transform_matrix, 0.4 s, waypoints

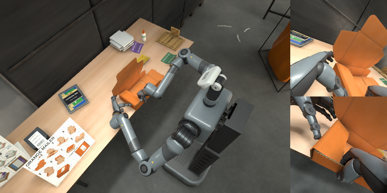R 487 21 922, -24 7 -97, 95 -20 -25, 0, tips 10 40 122, 24 52 123, 6 56 123, -14 58 121. L 596 120 981, -4 -91 -42, -100 6 -4, 96, tips 16 19 118, 31 -120 113, 6 -120 114, -19 -120 113. Base. Camera 10 598 2237, 32 -40 -86, -82 -57 -4
right matrix: 0.214 0.948 -0.238 0.487 0.977 -0.204 0.066 0.021 0.014 -0.246 -0.969 0.922; gripper: 0.000; thumb: 0.010 0.040 0.122; index: 0.024 0.052 0.123; middle: 0.006 0.056 0.123; ring: -0.014 0.058 0.121
left matrix: -0.066 -0.997 -0.041 0.596 -0.412 0.065 -0.909 0.120 0.909 -0.043 -0.415 0.981; gripper: 0.096; thumb: 0.016 0.019 0.118; index: 0.031 -0.120 0.113; middle: 0.006 -0.120 0.114; ring: -0.019 -0.120 0.113
base: 0.000 0.000 0.000

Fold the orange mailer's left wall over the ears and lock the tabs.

right matrix: 0.212 0.947 -0.241 0.488 0.977 -0.202 0.066 0.021 0.014 -0.249 -0.968 0.920; thumb: 0.017 0.066 0.110; index: 0.023 0.038 0.116; middle: 0.006 0.052 0.122; ring: -0.013 0.053 0.119
left matrix: -0.021 -1.000 0.015 0.595 -0.407 -0.005 -0.913 0.113 0.913 -0.025 -0.407 0.984; thumb: 0.016 0.012 0.122; index: 0.030 -0.114 0.116; middle: 0.006 -0.116 0.117; ring: -0.019 -0.118 0.114
